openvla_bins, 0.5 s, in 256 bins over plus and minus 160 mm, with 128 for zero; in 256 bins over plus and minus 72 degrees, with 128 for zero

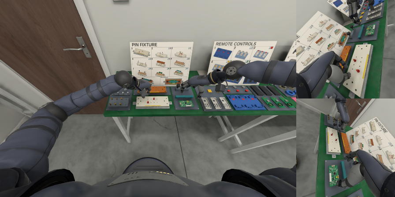R 243 -28 570, 0 61 79, -83 -45 35, 74, tips 15 2 125, 23 91 125, 7 91 125, -10 40 66, -22 39 59. L -15 -21 609, 2 58 81, -70 59 -41, 6, tips 15 -32 124, 16 -62 125, 6 -44 74, -10 -40 66, -21 -39 59. Base. Head 0 52. Camera 1348, 0 -62 -79

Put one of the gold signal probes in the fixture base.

128 128 128 128 128 128 196 128 128 128 128 128 128 128 128 128 128 128 128 128 128 128 42 142 117 126 127 129 17 128 128 128 128 128 128 128 128 128 128 128 128 128 128 128 128 128 128 128 128
